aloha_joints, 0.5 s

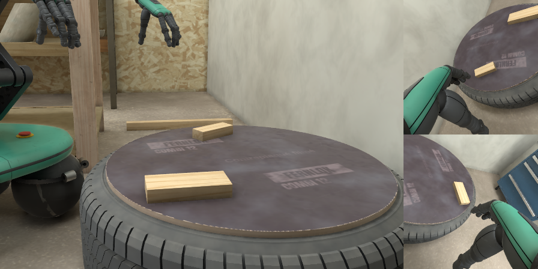R joints 35 13 -85 88 -13 -74 89, 358 65 542, 0 0 -100, 100 0 0, 96, tips 15 -12 123, 21 106 124, 4 106 125, -13 107 122, -28 104 102. L joints -22 18 27 92 56 -39 -42, 305 457 523, 0 0 -100, -100 0 0, 96, tips 15 12 123, 21 -106 124, 4 -106 125, -13 -107 122, -28 -104 102. Torso joints 186. Camera 1096 -485 589, -53 80 -28, 83 55 2
[-0.375, 0.309, 0.475, 1.603, 0.976, -0.682, -0.741, 1.00, 0.015, 0.012, 0.123, 0.021, -0.106, 0.124, 0.004, -0.106, 0.125, -0.013, -0.107, 0.122, -0.028, -0.104, 0.102, 0.605, 0.226, -1.489, 1.528, -0.229, -1.291, 1.554, 1.00, 0.015, -0.012, 0.123, 0.021, 0.106, 0.124, 0.004, 0.106, 0.125, -0.013, 0.107, 0.122, -0.028, 0.104, 0.102, 0.186]

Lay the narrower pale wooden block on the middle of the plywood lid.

[-0.398, 0.342, 0.453, 1.618, 1.004, -0.648, -0.716, 1.00, 0.015, 0.012, 0.123, 0.021, -0.106, 0.124, 0.004, -0.106, 0.125, -0.013, -0.107, 0.122, -0.028, -0.104, 0.102, 0.613, 0.231, -1.492, 1.544, -0.241, -1.302, 1.558, 1.00, 0.015, -0.012, 0.123, 0.021, 0.106, 0.124, 0.004, 0.106, 0.125, -0.013, 0.107, 0.122, -0.028, 0.104, 0.102, 0.172]
